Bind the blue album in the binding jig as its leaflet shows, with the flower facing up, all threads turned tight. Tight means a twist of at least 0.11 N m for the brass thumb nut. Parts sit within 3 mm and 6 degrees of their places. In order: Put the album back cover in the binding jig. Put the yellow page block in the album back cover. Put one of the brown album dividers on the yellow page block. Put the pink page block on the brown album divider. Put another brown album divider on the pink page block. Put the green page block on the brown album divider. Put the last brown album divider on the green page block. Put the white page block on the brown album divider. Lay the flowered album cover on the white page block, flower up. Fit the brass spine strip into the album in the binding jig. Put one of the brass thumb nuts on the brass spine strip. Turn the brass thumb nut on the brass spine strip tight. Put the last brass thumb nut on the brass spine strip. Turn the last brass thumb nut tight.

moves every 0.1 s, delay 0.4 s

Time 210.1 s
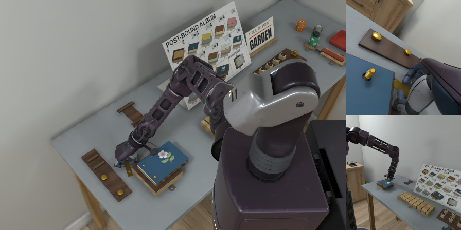C551 R455777416500600500406500466006t515525590i515551592m505536556r492534551l482533546e513679434

R500487498
R501488498
R500492499t500507497m500501499r500501499l500501500
hold
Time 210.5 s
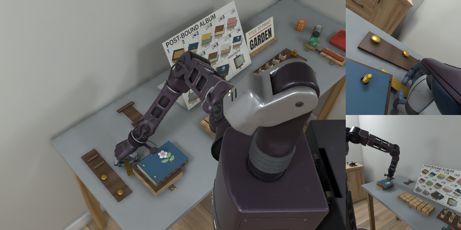C551 R455774416500600500406500466007t515525591i515551592m505537554r492534549l482534544e511674435

R500498498
hold
hold
R500489498
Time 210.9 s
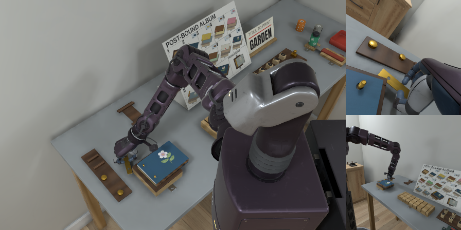C551 R455771416500600500406500466007t515525591i515551592m505538553r492535548l482535543e510671436

R500478498
R500471498
R502472497500499500500
R505478494499495500500
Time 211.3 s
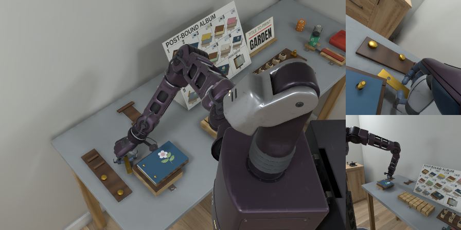C551 R455769416500600500406500465007t515525591i515551592m505538553r492535548l482535543e510669436

R509486489498490499500
R512494486497486499500
R513498485497485499500
R514501485497484500500
